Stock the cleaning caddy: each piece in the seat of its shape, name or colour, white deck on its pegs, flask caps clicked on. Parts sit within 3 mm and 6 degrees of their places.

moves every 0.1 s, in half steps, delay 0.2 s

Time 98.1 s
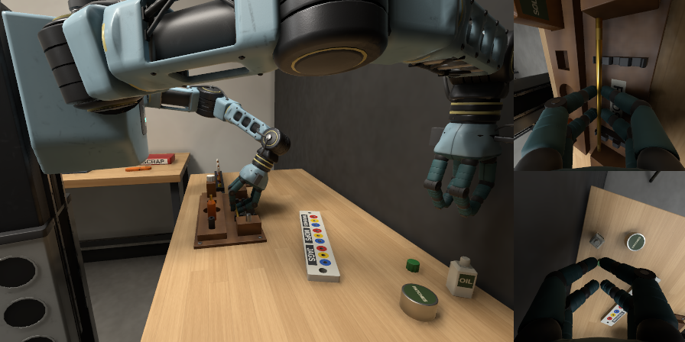C514 R582542343500600500410500456004t518489630i519509628m481510629r481491629e514482306 L486573420447584491583554514001t519508631i519491631m481491631r481509631e460497471

Rt500521487i500471479m500470478r500530478 Lt500498500i500503499m500503499r500497499
Rt500514492i500480487m500478486r500521485 Lt500501500i500499500m500499500r500501500
Rt500508497i500489494m500487493r500513493 Lt500503500i500497500m500497500r500503500
Rt500501500i500498499m500496498r500504498
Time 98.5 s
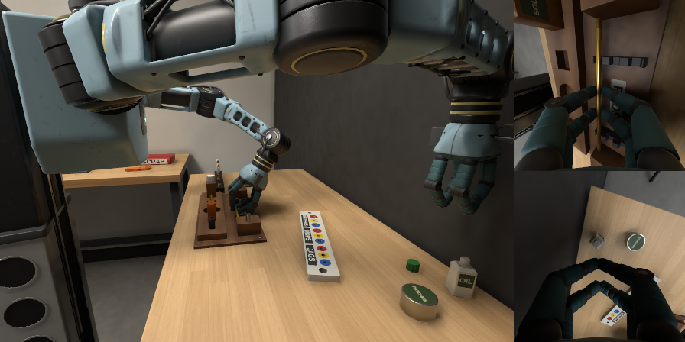C514 R582542343500600500410500456000t518494627i519504626m481506626r481496627e514482306 L486573420447584491583554514003t519509631i519490631m481490631r481510631e460497471

Rt500495503i500507504m500505503r500495503 L496500501
Ri500507503m500505502r500495502 L498498502
Ri500505502m500504502 L507486503
Rt500509496i500488494m500488494r500512494 L513466506500500498500
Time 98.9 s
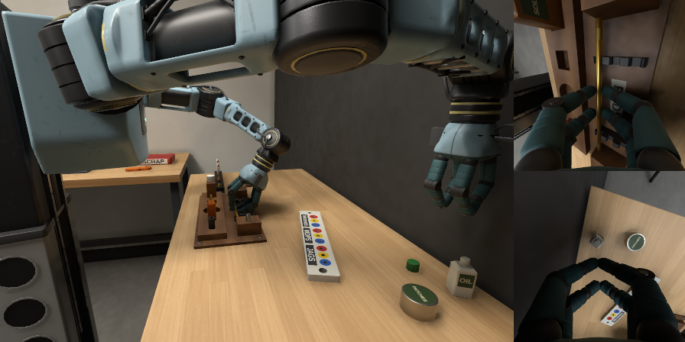C514 R582542343500600500410500456002t518490630i519508628m481509628r481492629e514482306 L486573420447584491583554514007t519511631i519487631m481488631r481512631e460497471

Rt500520489i500473483m500473483r500527483 L512436520501500494500t500501500
Rt500524485i500468477m500468477r500532476 L508414543503500485500
Rt500517489i500475483m500474482r500526481 L502422587506500468500t500501500m500499500r500501500
Rt501511494i500484490m500482489r500518489 L499446626508500454500
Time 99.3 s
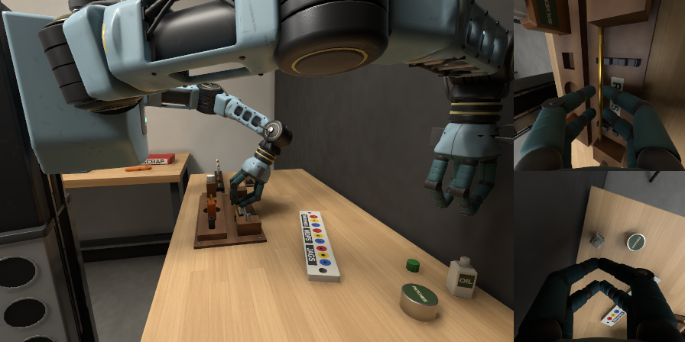C514 R582542343500600500410500456000t518494628i519504626m481506627r481496627e514482306 L488565423450586491585551514008t519512631i519487631m481488631r481512631e458492474

Rt501505498i500493496m500491495r500509495 L498472653508500444500e389444614
Rt500498501i500502501m500501500r500499500 L499488661509500441500e377460604
Rt500495502i500506503m500505502r500495502 L500494663511500439500e365476592
L500498663511500439500e354494580
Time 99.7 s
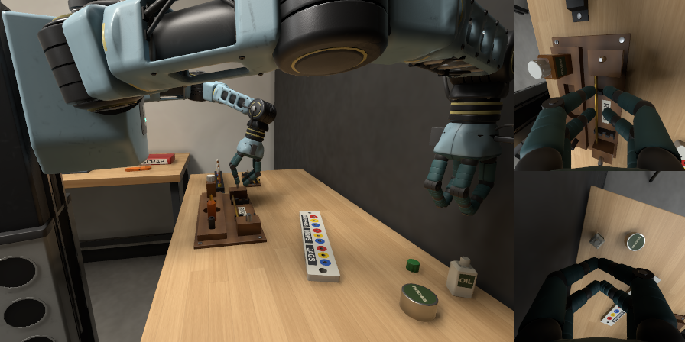C514 R582542343500600500410500456000t519493629i519505626m481507627r481495627e514482306 L489558447478597495596522516009t519513631i519487631m481487631r481513631e441482492

Rt500501499i500498499m500497499r500503499 L500498665511500439500e344510568
Rt500514493i500482489m500481489r500519489 L498500665511500439500e344518549
Rt500523486i500469477m500468477r500531477 L498500665511500439500
L498506663511498439500
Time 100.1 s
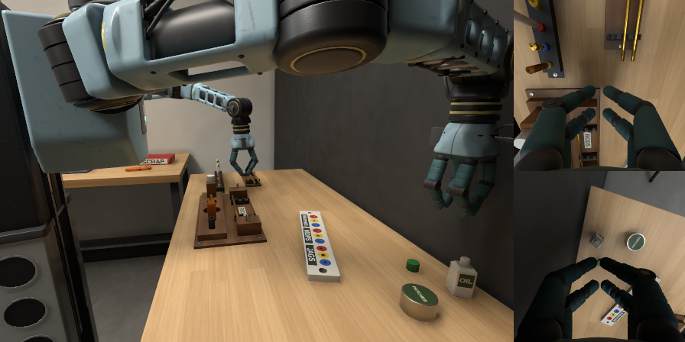C514 R582542343500600500410500456000t518493628i519505627m481507627r481495627e514482306 L490558474514599501598486517009t519513631i519487631m481487631r481513631e415482504

Rt500514492i500480487m500479486r500521485 L499526649510498445500
Rt500507497i500489494m500487493r500513493 L497546629510498453500
Rt500501500i500498499m500497498r500504498 L498558588508500468500
Rt500495502i500507503m500506502r500495502 L497556549
